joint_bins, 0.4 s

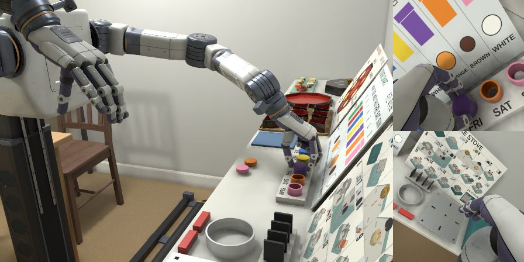R joints 86 80 -59 126 -101 86 -136, 460 -333 301, 0 0 -100, 100 0 0, 96, tips 15 -12 123, 21 106 124, 4 106 125, -13 107 122, -28 104 102. L joints 80 20 -96 61 56 -53 55, 741 110 48, 0 -1 -100, -100 0 0, 26, tips 16 -28 124, 25 -70 125, 7 -69 125, -10 -43 56, -22 -42 51. Torso joints 687. Base. Camera 848 -796 459, -38 87 -33, 92 38 -5

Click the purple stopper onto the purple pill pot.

127 126 127 126 127 128 127 255 128 128 128 128 128 128 128 128 128 128 128 128 128 128 128 121 123 128 117 126 135 126 31 128 128 128 128 128 128 128 128 128 128 128 128 128 128 128 128 128 128 128
